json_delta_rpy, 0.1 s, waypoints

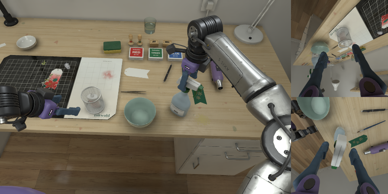R 583 -296 215, 0 0 -100, 79 -62 0, 60. L 472 115 202, 49 -30 -82, 52 85 0, 70. Camera 158 -144 740, 55 0 -83, 3 -100 2

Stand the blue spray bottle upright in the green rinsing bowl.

{"right": {"position": {"x": -0.1, "y": -0.4, "z": -5.2}, "rotation": {"roll": 0.1, "pitch": 0.0, "yaw": 0.0}}, "left": {"position": {"x": -0.6, "y": 0.4, "z": -0.8}, "rotation": {"roll": -0.2, "pitch": 0.5, "yaw": 0.6}}}
